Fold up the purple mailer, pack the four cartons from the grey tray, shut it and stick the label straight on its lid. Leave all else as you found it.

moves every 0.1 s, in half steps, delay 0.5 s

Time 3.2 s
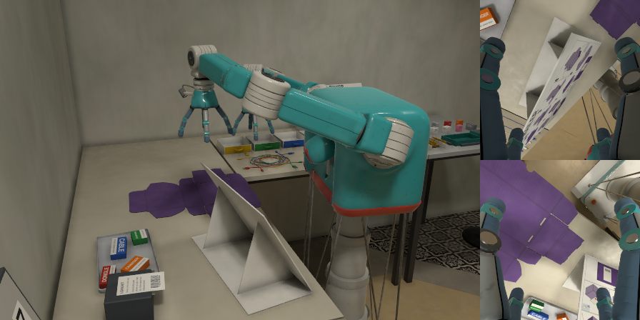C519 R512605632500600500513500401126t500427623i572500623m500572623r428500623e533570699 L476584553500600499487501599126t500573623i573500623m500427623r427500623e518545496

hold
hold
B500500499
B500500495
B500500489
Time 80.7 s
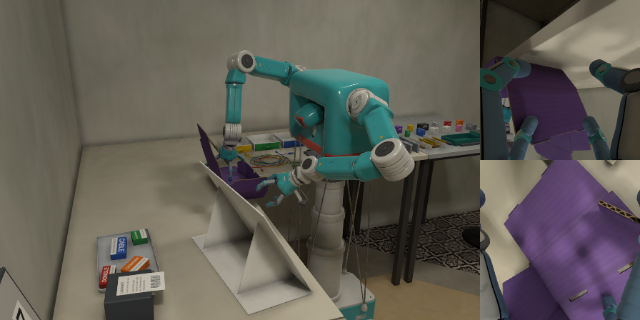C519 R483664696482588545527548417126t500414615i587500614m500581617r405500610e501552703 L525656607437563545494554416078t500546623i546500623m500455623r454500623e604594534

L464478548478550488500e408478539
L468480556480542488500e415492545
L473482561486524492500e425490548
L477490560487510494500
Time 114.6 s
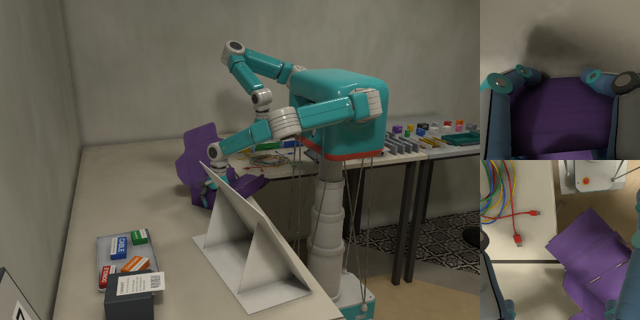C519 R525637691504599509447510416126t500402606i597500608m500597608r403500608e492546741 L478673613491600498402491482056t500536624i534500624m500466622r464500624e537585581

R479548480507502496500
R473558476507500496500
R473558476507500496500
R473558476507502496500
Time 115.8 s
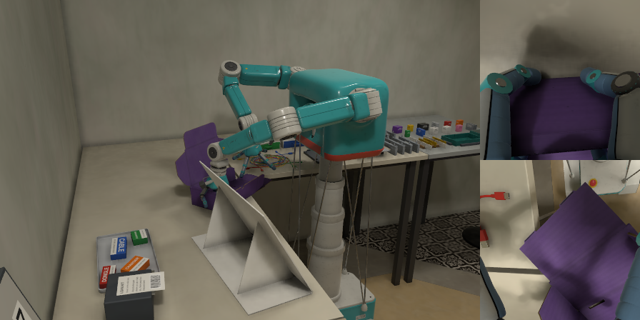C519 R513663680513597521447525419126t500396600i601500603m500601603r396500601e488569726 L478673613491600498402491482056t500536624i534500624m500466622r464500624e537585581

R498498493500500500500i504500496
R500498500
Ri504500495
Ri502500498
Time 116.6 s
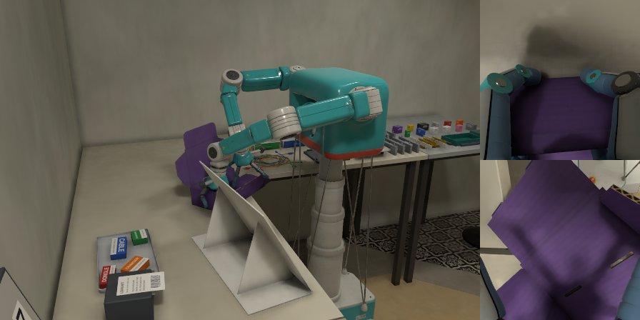C519 R506665670516595525448530420126t500396600i604500600m500601603r396500601e490575717 L478673613491600498402491482056t500536624i534500624m500466622r464500624e537585581

Rt500497495m500500499r492500491
Rt500498496m500502497
Rt500502501i499500501m500514486r496500495
Rt500498499i493500507m500508493r502500502
Rt500498499
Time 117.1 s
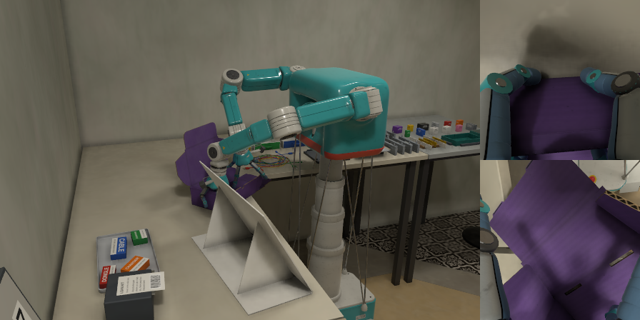C519 R506665670515596526448530420126t500411614i599500605m500591613r403500608e490574717 L478673613491600498402490482056t500536624i534500624m500466622r464500624e537584581

Rt500503501i489500509m500498502r506500506
Rr505500505
Rt500504502i492500506
Ri495500504
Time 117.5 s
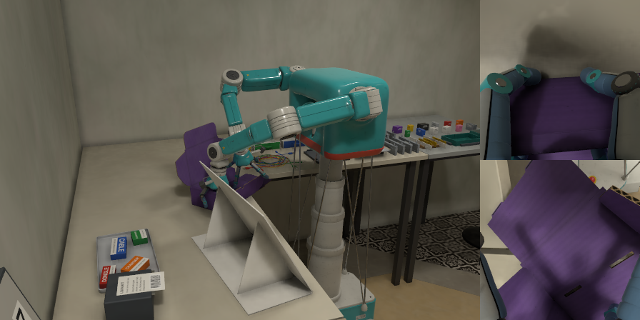C519 R506665670515595525448530420126t500408611i601500603m500597608r399500603e490574717 L478673613491600498402491482056t500536624i534500624m500466622r464500624e537584581

hold
hold
hold
hold
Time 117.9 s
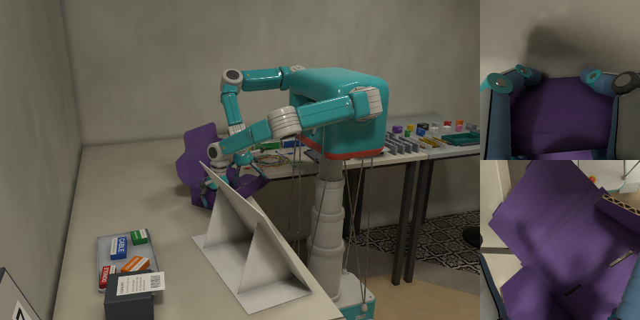C519 R506665670515596525448530420126t500411612i593500610m500596609r403500607e490574717 L478673613491600498402490482056t500536624i534500624m500466622r464500624e537584581

hold
hold
hold
hold
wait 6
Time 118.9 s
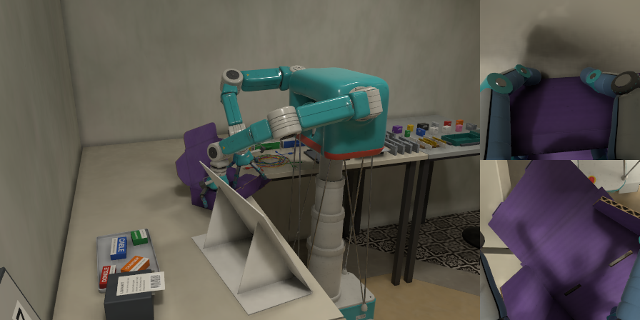C519 R506665669515596525448529420126t500411612i593500611m500595610r403500608e490574717 L478673613491600498402491482056t500536624i534500624m500466622r464500624e537584581

hold
hold
hold
hold
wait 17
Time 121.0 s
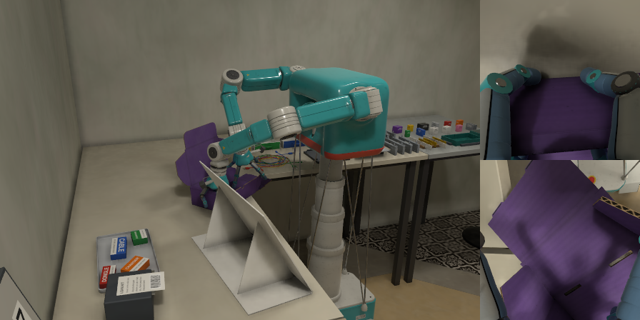C519 R506665669515596525448529420126t500411612i593500611m500595610r403500608e490574717 L478673613491600498402491482056t500536624i534500624m500466622r464500624e537584581

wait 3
R500498500503500497500
R499496498507500496500
R499496498510500494500r502500502
R499494496508500494500i497500502m500499500
R499492496508500494500
R499492496510500494500t500501501i497500502m500498501r503500502
R499492496510500494500t500502501i496500502m500498501
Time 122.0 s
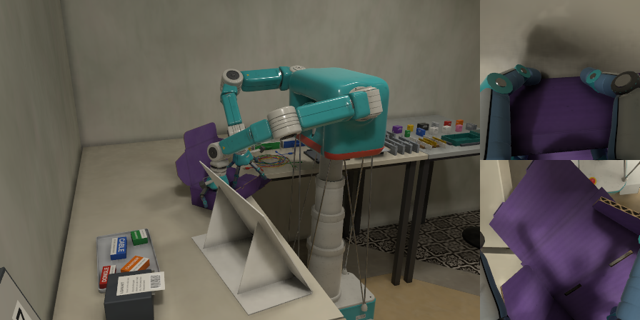C519 R506664669517595527448531420126t500411612i592500611m500595610r403500608e490574717 L478673613491600498402490482056t500536624i534500624m500466623r464500624e537584581

R499492496508500494500t500503502i496500503m500498502r504500503
R499492498507500496500t500503502i496500502m500497502r503500502
R499492496509500496500t500503503i495500503m500496503r504500503
R499496496510500494500t500503502r504500502
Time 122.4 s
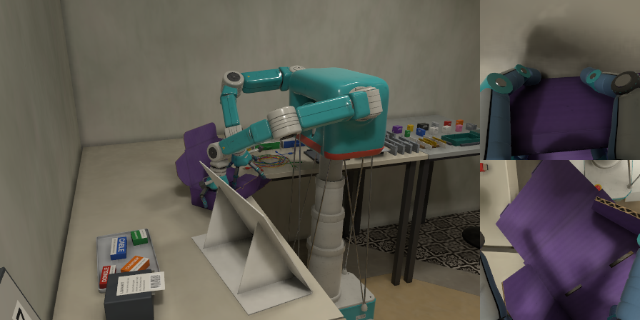C519 R506663669521592534450540423126t500412612i590500612m500593610r405500610e492577713 L478673613491600498402491482056t500536624i534500624m500466623r464500624e537584581

R499502498512500493500t500503503i495500503m500496502r505500503
R499504498513500491500t500503502i495500503r505500503
R499506498513500491500m500497501
R499508498512502493500t500495497i502500499m500500499r503500501
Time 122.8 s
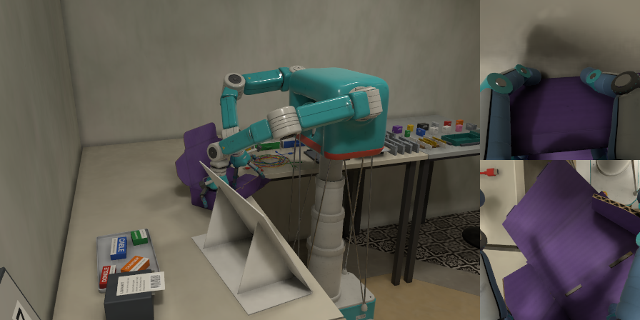C519 R505662668525588540452547426126t500415615i586500615m500590613r408500612e493578710 L478673613491600498402491482056t500536624i534500624m500466623r464500624e537584581

R501510498512502493500i503500498m500501499r503500501
R501512502512500495500r503500501
Ri501500499m500503499
hold
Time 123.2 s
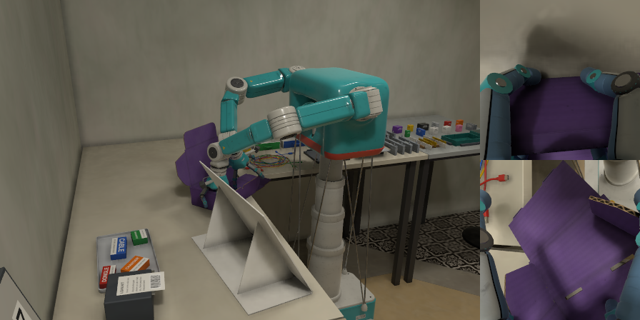C519 R505662667530583547456556430126t500418617i585500615m500586615r411500613e496582706 L478673613491600498402490482057t500536624i534500624m500466623r464500624e537585581

Ri499500500m500505498
Ri498500501
Rt500505504i500500499m500500501r501500501
R503514503t500505503i494500504m500496502r506500504 L497496503501500496500
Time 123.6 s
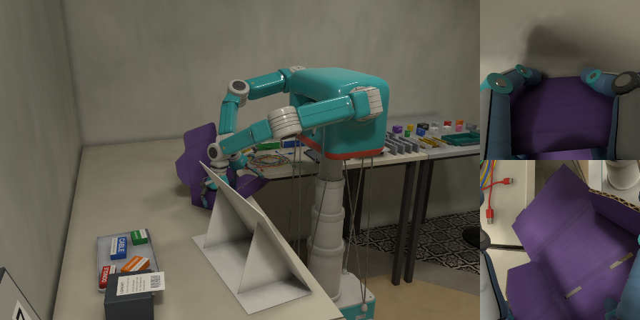C519 R505662667531581549456559432126t500413614i589500613m500584615r412500613e497584704 L478673613491600498402490482057t500536624i534500624m500466623r464500624e537585581

R504514501t500515507i478500510m500479508r522500510 L495494505502498494500
R504514501t500525508i460500513m500460510r541500512 L492492506502498494500
R504514501t500527507i455500511m500455509r545500510 L490492508502498494500
R502512501505498495500t500490496i505500499m500514495r493500498 L490494508502496494500
R502510499i520500494r478500493 L492494506502496494500
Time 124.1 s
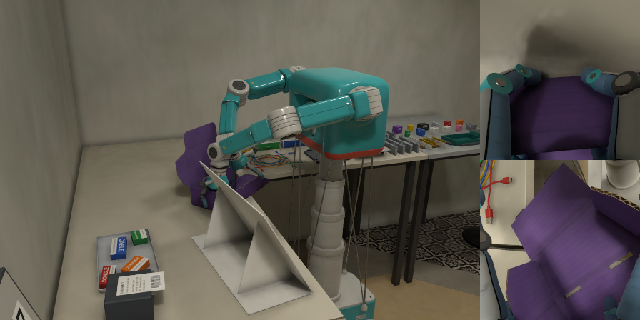C519 R504662666531581549455558432126t500416617i588500613m500583616r413500614e497584704 L478673613492600498402492482057t500536624i534500624m500465623r464500624e537585582

Ri528500490r470500489 L492492506502496494500
Ri516500492m500524491r481500490 L492492508502496492500
Ri505500498m500528489r489500493
Ri498500501m500531486
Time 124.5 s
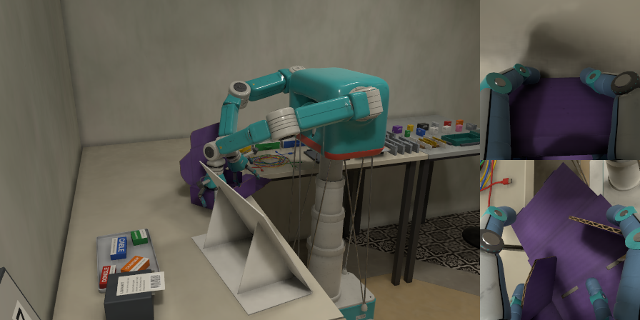C519 R505663666532579551457561433099t500438624i561500624m500551626r441500625e498586702 L476672614496600498402496480058t500535624i535500624m500464623r464500624e536587585

Ri494500503m500535483r495500496
Rm500537480r499500499
Rm500540477r501500501
Rm500542474r503500502
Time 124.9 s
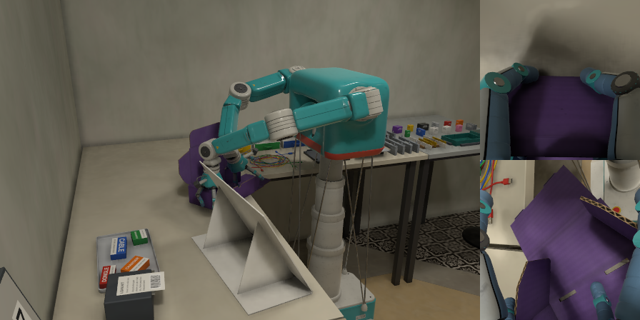C519 R505663666533579552457561434126t500418618i588500614m500561625r413500615e499586701 L474672615500600499402500479060t500536624i537500624m500462624r464500624e535588589

Rm500543472r505500503
Rm500543470r506500503
Rm500544466r505500503
Rm500545463r504500502 Li494500498m501506499
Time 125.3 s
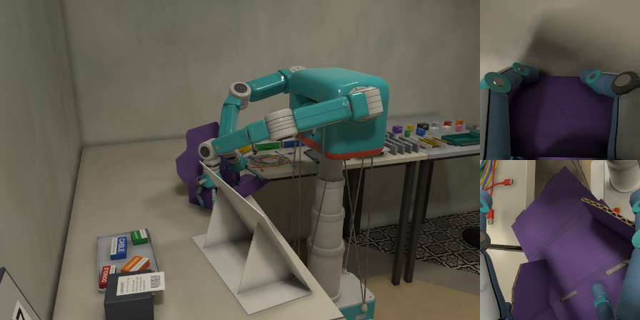C519 R505663666533579552457561434126t500418618i583500617m500564624r410500613e499586701 L474671615500600499402500479060t500536624i537500624m500462624r464500624e535588589

Rm500546461r504500502 L499498502502500499500t500488497i480500495m501519495r515500496
Rr505500503 L500498500502504499500t500476491i464500485m501535485r531500487
Rm500545462 L499498498502504499500t500466483i453500472m501547473r543500475
L498496499t500468483i455500472m501543473
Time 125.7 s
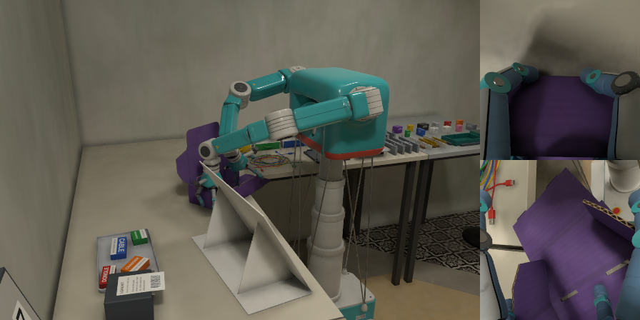C519 R505662666532579552457561434126t500418618i582500617m500567625r414500615e498585701 L474671615500600499402499479060t500536624i537500624m500462624r464500624e535588589

Rr503500502 L500494506t500471484i459501473m501529482r528500482
Rm500545463 L502494515t500480490i468500480m500519489r518500489
L500494515i469500479r519500488
L501494513t500481488i468500477m500519486r519500486
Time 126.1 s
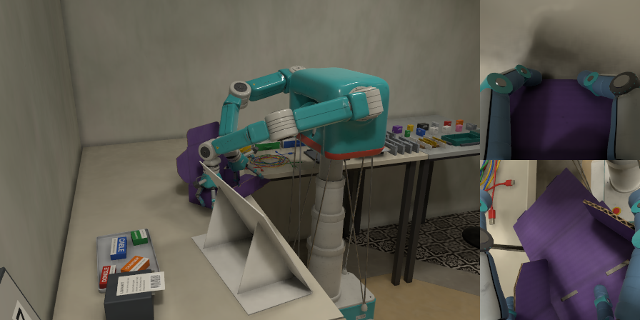C519 R505662666532579552457561433126t500418618i582500617m500568625r417500617e498585702 L474672613499600498402499481032t500526621i526500621m500481618r481500619e535588589

Rm500543464 L499492510t500480487i468500475m500520484r520500484
L499490510
L498490508
L498488506
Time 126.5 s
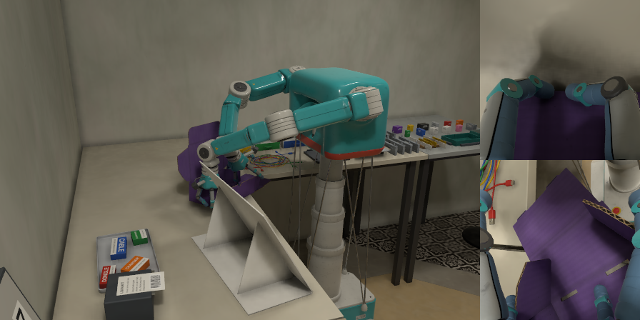C519 R505662666532579552457561433126t500418618i582500617m500569624r418500618e498585702 L473672612500600499402500481011t500517619i517500619m500493615r492500615e535589589

L497488503
L495486503
L496486501
L498486501
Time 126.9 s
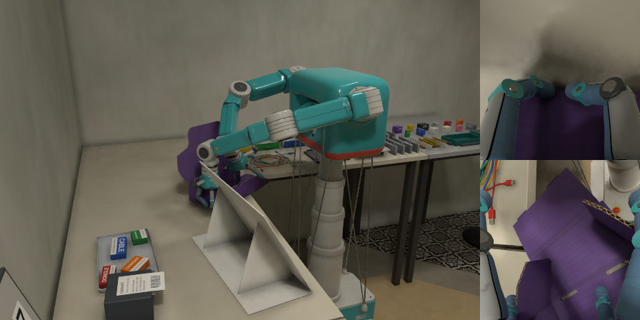C519 R505661666532579552457561433126t500418618i582500617m500570624r419500618e498585702 L473671612500600499402500481010t500517619i517500619m500493615r493500615e535589589

Rr501500500
Rm500542465
L498490501
Rr499500500
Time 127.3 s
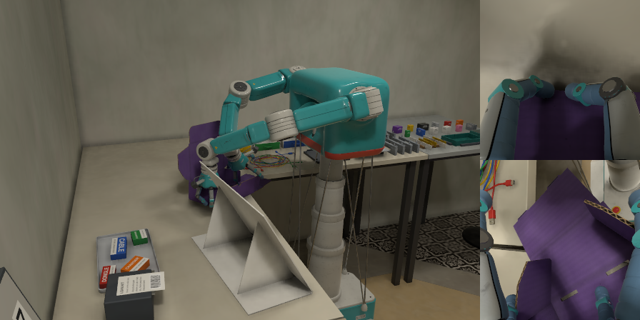C519 R505661666532580551456560433126t500418618i582500617m500570624r419500618e498585702 L473670612500600499402500481010t500516619i517500619m500493615r492500615e535589589

hold
hold
hold
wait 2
L498498501
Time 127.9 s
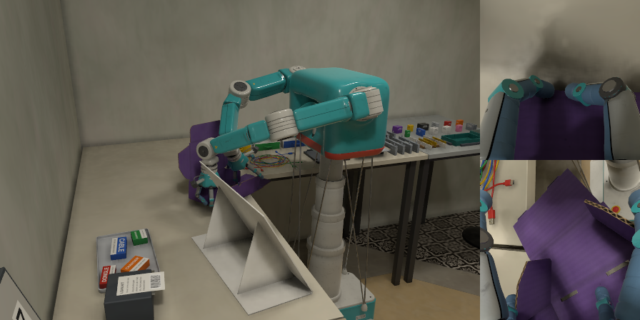C519 R505661666532580551456560433126t500418618i582500617m500570624r419500618e498585702 L473670612500600499402500481010t500516619i517500619m500493615r492500615e535588588

Rm500542465 L496506501
L498510501
L499508502
L499508502
L499510502
L499510502
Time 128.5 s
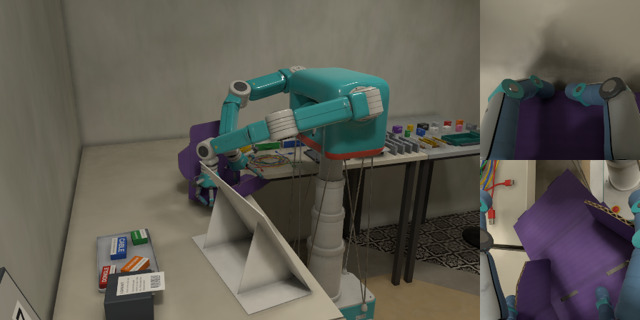C519 R505661666532580551456560433126t500418618i582500617m500571624r418500618e498585702 L473670612500600499402500481010t500516619i517500619m500493615r492500615e535589588

Rr502500500 L499508504500500500500
L499506504
L501504504
Rm500538466
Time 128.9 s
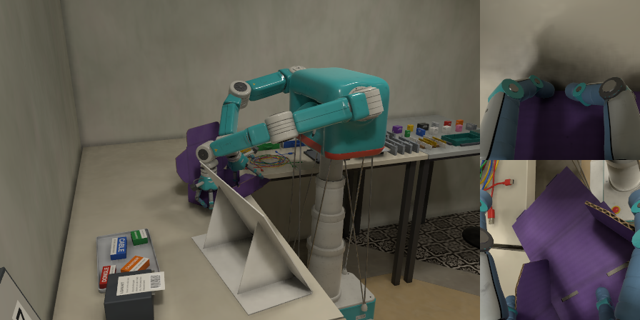C519 R505662666532580551457560433126t500418618i582500617m500571623r418500618e498585702 L472673611500600499402500481010t500516619i517500619m500493615r493500615e535591590

Rm500537467
Rr500500501
Rm500535468r499500500
Rm500534469
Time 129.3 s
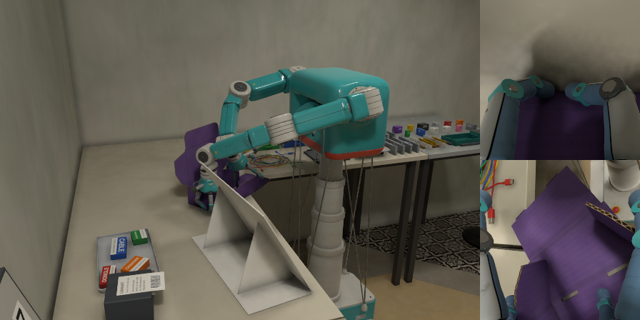C519 R505662666532580551457560433126t500418618i582500617m500574623r419500618e498585702 L472675611500600499402500481010t500516619i517500619m500493614r493500615e535592591

Rm500532470 Lt500481487i468499475r520499483
Rm500531471 L501504502
Rm500530472 L501508502
Rm500529473 L499510502
Rm500528474 L499512502
Rm500527475 Lt500481488i468499476m500520485r519499484
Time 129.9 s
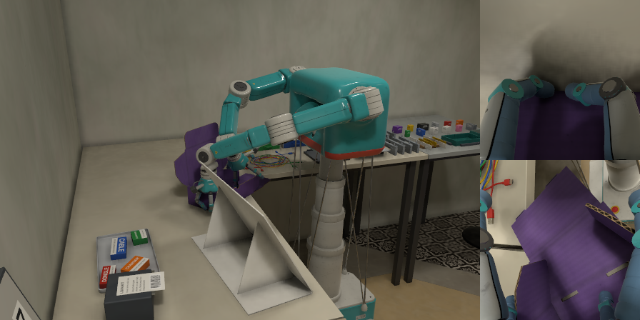C519 R505661666532580551457560433126t500418618i582500617m500577622r418500617e498585702 L472675611500600499402500481010t500516619i517500619m500493614r493500615e535592591

Rm500526476
Rm500524477
Rm500523478
Rm500522479 Li468499476r519499484
Rm500520480 Lt500486491i474499483m500515490r515499488
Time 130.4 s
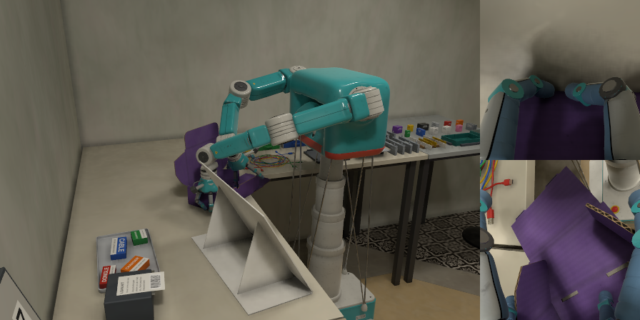C519 R505661666532580550456560433126t500418618i582500617m500577622r418500617e498585702 L472675611500600499402500481010t500516619i517500619m500493614r493500614e535593592

Rm500518481 Lt500495498i490500496m500506497r506500497
Rm500518481 Lt500501500i501500500m500500501r499500500
Rm500518481 Lt500502500i502500500m500498500r498500500
Rm500518481r501500501 Lt500503500i502500500m500497501r497500500
Rm500518481 Lt500503500i503500500m500495501r497500501
Rm500518481 Lt500510503i508500503m500484507r485500506
Rm500518481 Lt500513504i512500504m500477510r479500508
Rm500518481 Lt500515505i513500505m500472511r479500507
Rm500518481 Lt500513503i513500504m500469511r479500506
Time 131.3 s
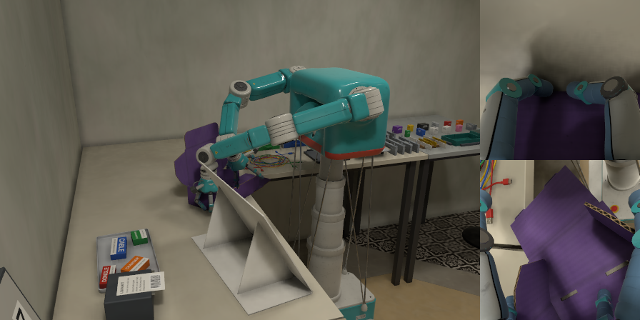C519 R505662665532580550456559433126t500418618i582500617m500575623r418500617e498585702 L472675611500600499402499481013t500519619i519500619m500492613r491500615e535593592

Rm500518481 L506514493t500509502i511500503m500467510r480500505
Rm500518481 L508512494t500499500m500464509r482500504
Rm500518481 L508508492t500494499m500462508r485500503
Rm500518481r502500501 L510504494t500493499i498500500m500460507r489500503
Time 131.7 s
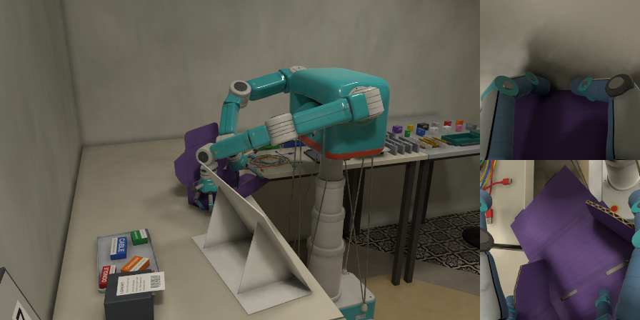C519 R505662665532580550456559432126t500418618i582500617m500575623r418500618e498585702 L471675612499600500402499481028t500528622i526500621m500486615r480500619e535593592

Rm500518481 L510502494i494500499m500461506r499500501
Rm500518481 L507504496r509500499
Rm500517481 L507506498i496500499r511500498
Rm500516482 Li498500499m500470502r509500498
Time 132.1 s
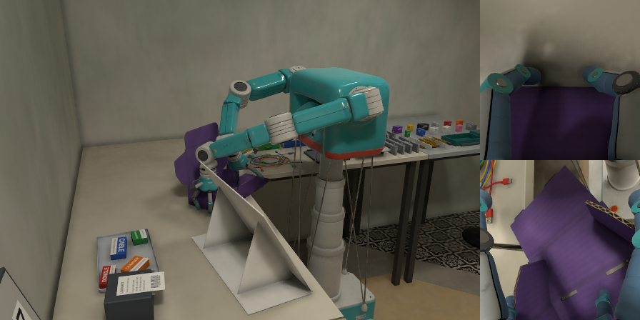C519 R505662665532580550456559432126t500418618i582500617m500575623r417500618e498585702 L471674613499600500402499481043t500538624i536500624m500481618r467500623e535592592

Rm500516482 L507510496
Rm500515482 L503508497m500492500
Rm500515482 Lt500489496i485500495m500512498r516500495
Rm500515482 Lt500477490i468500485m500539493r532500485
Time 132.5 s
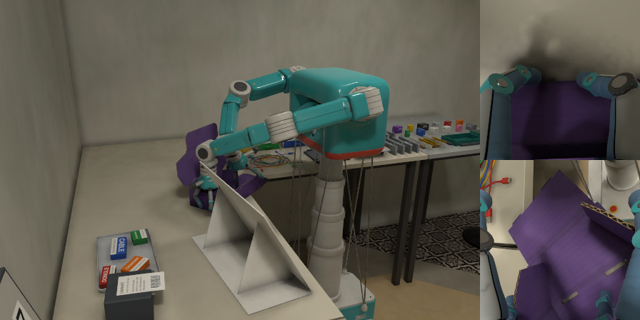C519 R505662665531581550457559432126t500418618i582500617m500578622r418500618e498585702 L472671613499600500402499481049t500531623i532500624m500468623r463500625e535590590

Rm500515482 Lt500468482i459500472m500552481r542500472
Rm500515482 Lt500475486i468500478m500537485r527500483
Rm500516482 Lt500482492i474500485m500514493r517500492
Rm500516482 Lt500487496i478500490m500494504r513500496
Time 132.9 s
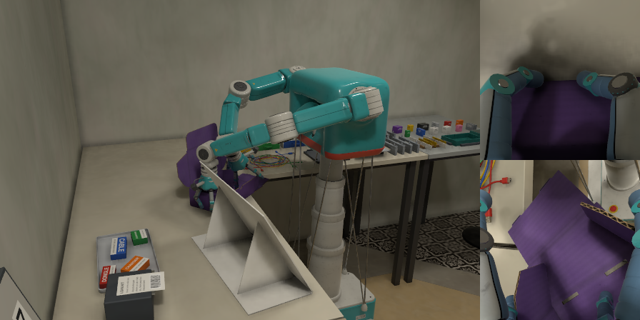C519 R505662665531581550457559432126t500418618i582500617m500578622r418500618e498585702 L473673612500600500402500481073t500531623i530500623m500445625r468500623e535591590

Rm500516482 L503494511502498501500t500496500i489500496m500488506r502500501
Rm500516482 L502496509502494499500t500514503i511500502m500477508r481500506
Rm500516482 L502496509502494499500t500527503i528500503m500472507r466500507
Rm500516482 L500494506500494500500t500528502i530500502m500477504r464500505
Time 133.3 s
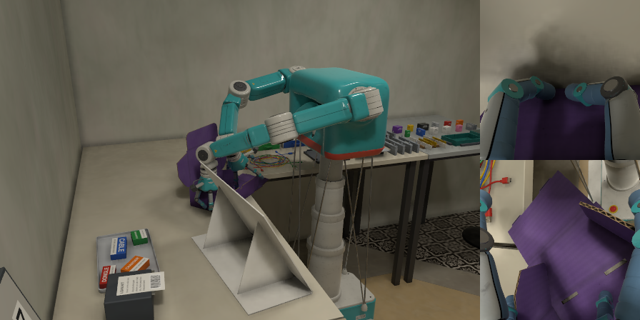C519 R505662665532581550457559432126t500418618i582500617m500578622r418500618e498584702 L472673610500600499402500481014t500516618i516500618m500489614r490500614e535591590

Rm500515482 L499494498500494500500i527500500r470500501
Rm500515482 L498496493500494500500t500506500i511500500r480500498
Rm500515482r501500500 L497498495i502500500m500497500r494500499e498492501
Rm500515482 Lr503500500
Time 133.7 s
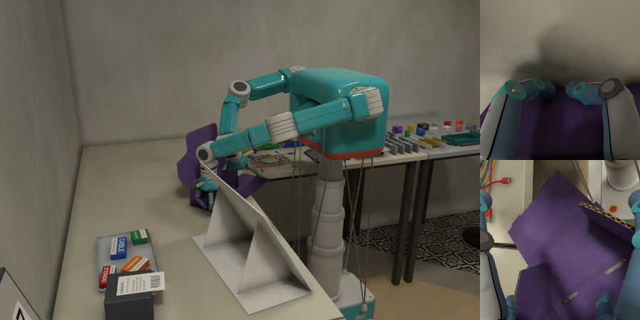C519 R505662665532581550457559432126t500418618i582500617m500578622r418500618e498585702 L472673611500600499402500479027t500519621i517500621m500478619r488500618e535591589

Rm500515482 Lm500498500r507500501
Rm500515482 Lm500499499
Rm500515482
Rm500515482 Lr502500500
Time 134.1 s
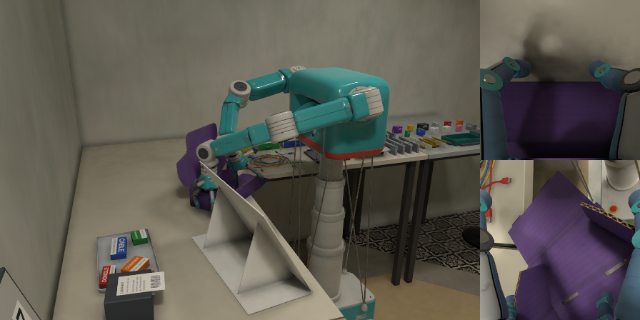C519 R505662665532581550457559432126t500418618i582500617m500578622r418500618e498585702 L472672611500600499403500475076t500546623i547500623m500456623r450500623e535590589

Rm500515482 Lr502500500
Rm500515482 Lm500501501
Rm500515482 Lr503500500
Rm500515482
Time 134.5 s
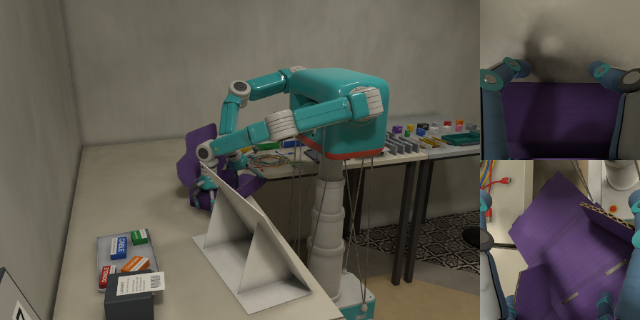C519 R505662665532581550457559432126t500418618i582500617m500578622r418500617e498585702 L472671611500600499403499475078t500545623i546500623m500454623r453500623e535589589

Rm500515482 Lm500501500
Rm500515482
Rm500515482r500500501
Rm500515482
Rm500515482 L497500497r503500500
Rm500515482 L497502497
Rm500515482r502500501
Rm500515482
Rm500515482
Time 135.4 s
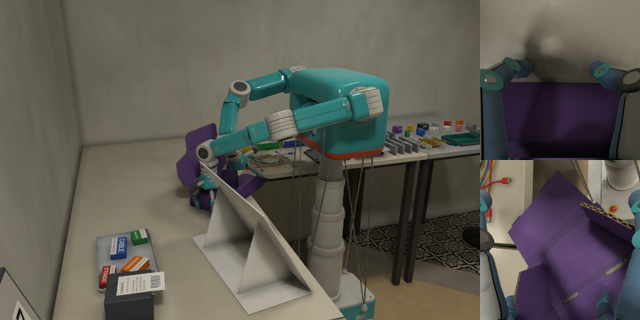C519 R505662665532581550457559432126t500418618i582500617m500578622r417500617e498585702 L472671611500600499403499475077t500545623i546500623m500455623r455500623e535589589

Rm500515482r502500501
Rm500515482 L496500499501500502500
Rm500515482r502500501 L494496500506500508500
Rm500515482 L492494500509500513500r501500499
Rm500515482 L489492501508500515500
Rm500515482 L489492501508500515500
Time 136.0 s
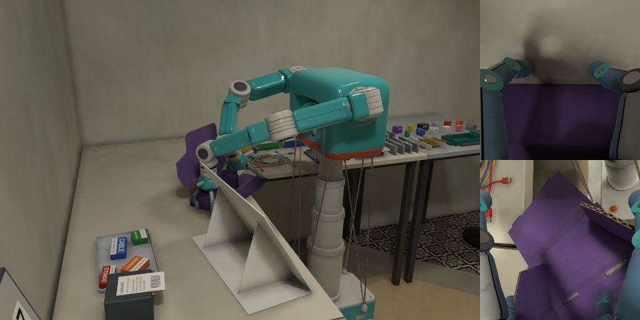C519 R505662665531581550457559432126t500418618i582500617m500578622r418500618e498585702 L472672611500600499403499475077t500545623i546500623m500455623r455500623e535589590

Rm500515482 L491492502510500517500r499500500
Rm500515482 L491494502510500517500r498500501
Rm500515482 L491494502510500515500
Rm500515482r502500500 L491492502510500515500m500502500
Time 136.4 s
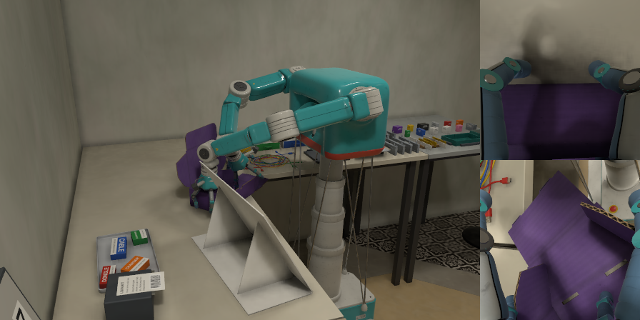C519 R505662665531581550457559432126t500418618i582500617m500578622r418500618e498585702 L471671611493600504403494475077t500545623i545500623m500455623r457500623e536588584

Rm500515482 L491492502508500515500
Rm500515482 L491494502508500515500
Rm500515482 L489494501510500515500m500503500
Rm500515482 L491494502509500513500
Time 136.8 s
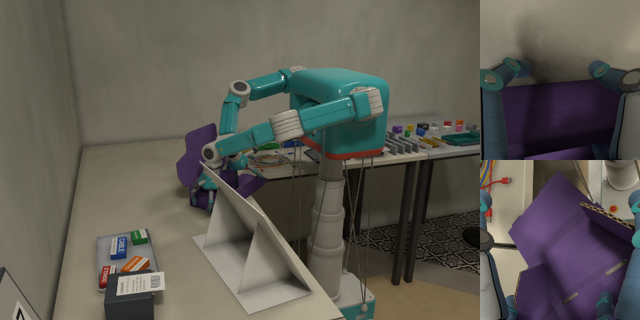C519 R505662665531581550457559432126t500418618i582500617m500578622r418500618e498585702 L469669612480597511405484474078t500545623i545500623m500454623r455500623e539587578

Rm500515482 L496496501504500507500
Rm500515482r500500501
Rm500515482
Rm500515482
